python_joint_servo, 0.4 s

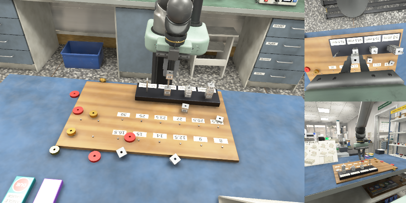R joints -18 25 -18 112 8 46 -5, 501 14 133, -2 -3 -100, 0 100 -3, 24. Torso joints 505. Base. Camera 1186 -27 579, -76 -2 -65, -6 100 5
arm.servo_j([-0.308, 0.433, -0.320, 1.952, 0.143, 0.806, -0.083])
arm.gripper.move(0.024)
torso.move(0.505)
base.move(0.000, 0.000, 0.000)

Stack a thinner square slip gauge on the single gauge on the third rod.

arm.servo_j([-0.271, 0.484, -0.288, 1.988, 0.188, 0.704, -0.126])
arm.gripper.move(0.000)
